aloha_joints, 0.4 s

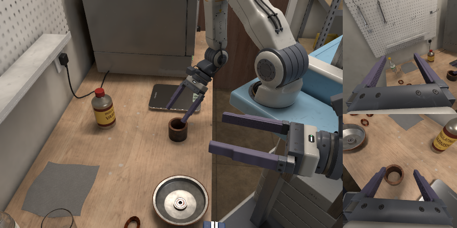R joints 97 49 141 95 45 -14, 423 -445 99, 71 -2 -70, -3 -100 0, 80. L joints -9 5 145 124 68 15, 638 -62 446, 50 -86 -7, -86 -49 -17, 80. Torso joints 854. Camera 901 136 775, -46 -58 -67, -78 62 -1
[-0.156, 0.087, 2.536, 2.157, 1.188, 0.254, 1.00, 1.688, 0.855, 2.460, 1.659, 0.793, -0.245, 1.00, 0.854]

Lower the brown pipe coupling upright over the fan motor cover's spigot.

[-0.157, 0.086, 2.536, 2.157, 1.188, 0.254, 1.00, 1.703, 0.877, 2.467, 1.610, 0.773, -0.282, 1.00, 0.854]
